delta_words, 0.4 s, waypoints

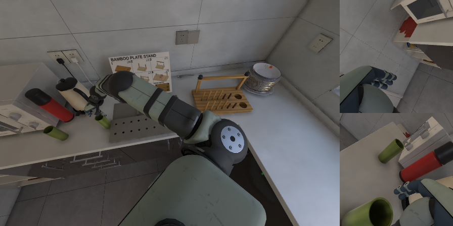R -427 565 360, 0 100 0, -100 0 3, 76, tips 12 -5 105, 20 83 105, 5 84 105, -8 34 55. L -569 348 -171, 0 100 0, 99 0 -12, 81, tips 13 10 103, 18 -89 104, 3 -89 105, -11 -90 102. Base. Head -48 56. Camera 1502, 0 83 55, 100 0 0

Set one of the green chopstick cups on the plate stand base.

R left 2 down 18 near 3 tipnear 1 close 7t500504500i500495500m500495500r500500500 L right 0 tipaway 0 B500500500 E501500
